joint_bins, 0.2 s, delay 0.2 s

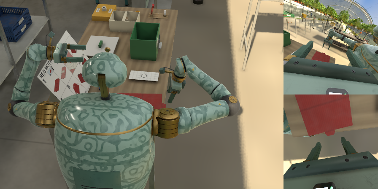R joints 88 62 -63 116 -120 111 -76, 482 -243 78, 0 27 -96, 100 6 2, 66. L joints 58 49 2 126 -80 78 -31, 432 169 352, 16 -98 -7, -98 -17 12, 110. Torso joints 181. Base. Camera -765 -262 1201, 74 10 -67, 11 -99 -2

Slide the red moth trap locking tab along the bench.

127 128 128 127 128 127 128 152 128 128 128 128 128 128 128 255 128 128 128 128
